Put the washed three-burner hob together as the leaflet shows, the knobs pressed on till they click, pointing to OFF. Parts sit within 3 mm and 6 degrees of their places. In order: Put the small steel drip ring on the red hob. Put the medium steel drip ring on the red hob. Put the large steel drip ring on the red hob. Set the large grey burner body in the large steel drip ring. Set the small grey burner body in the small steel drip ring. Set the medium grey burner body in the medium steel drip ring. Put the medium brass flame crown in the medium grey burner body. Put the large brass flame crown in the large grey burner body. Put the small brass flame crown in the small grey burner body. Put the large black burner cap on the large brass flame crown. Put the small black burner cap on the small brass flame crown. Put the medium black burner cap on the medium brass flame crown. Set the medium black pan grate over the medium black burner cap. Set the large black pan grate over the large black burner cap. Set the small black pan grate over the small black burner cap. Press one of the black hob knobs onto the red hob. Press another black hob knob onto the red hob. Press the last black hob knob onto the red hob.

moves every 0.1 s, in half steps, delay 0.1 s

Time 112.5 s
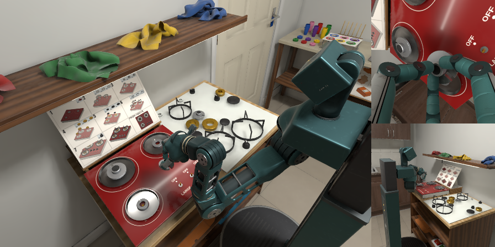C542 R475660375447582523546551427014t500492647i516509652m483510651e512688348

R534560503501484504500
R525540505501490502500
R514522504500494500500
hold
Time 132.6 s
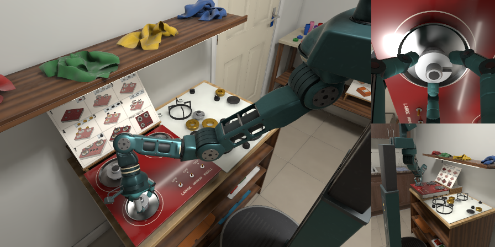C542 R449682350500600500477500597050t500468652i529517653m470517652e510634371

R501512502
R500512500
R500512500
R500510500
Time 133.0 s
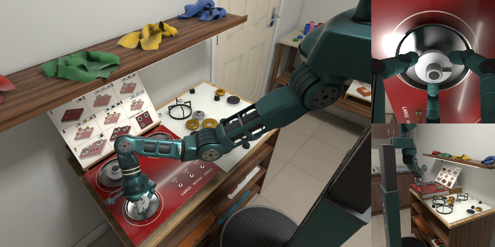C542 R449685350500600500477500597050t500468652i529517653m470517652e511634371

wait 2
Rt500508498i488494496m511494497
Rt500503499i496498499m504498499
Rt500499500i501500500m499500500
Rt500499500i501501500m499501500
Rt500498500i501501500m499501500
Rt500498500i502501500m498501500
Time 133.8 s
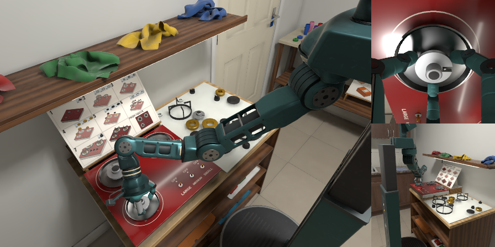C542 R449685350500600500477500597056t500465653i532518653m468519653e511634371

Rt500494500i505503500m495503500
Rt500494500
Rm497502500
hold
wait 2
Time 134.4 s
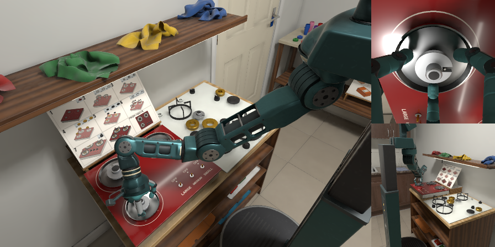C542 R449685350500600500477500597066t500459653i536521653m464521653e511634371

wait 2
R501486502
R501470504
R496454508501500504500
R486446517503498510500
R470452543510492525500
